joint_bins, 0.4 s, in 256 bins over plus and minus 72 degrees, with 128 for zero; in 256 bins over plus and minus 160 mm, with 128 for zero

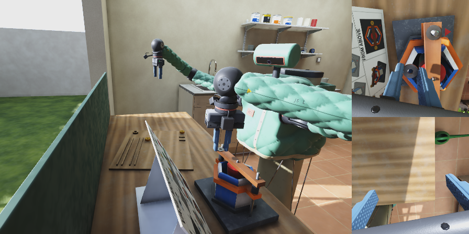R joints 132 80 -101 110 -72 116 -147, 568 -558 1175, 0 0 -100, 0 -100 0, 110. L joints 113 65 -94 119 106 -99 -56, 634 330 1057, 0 -1 -100, -93 37 0, 23. Torso joints 530. Camera 991 786 1344, -37 -87 -32, -92 38 3

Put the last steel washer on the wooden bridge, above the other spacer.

128 128 128 128 128 128 128 255 133 142 128 126 128 120 113 0 127
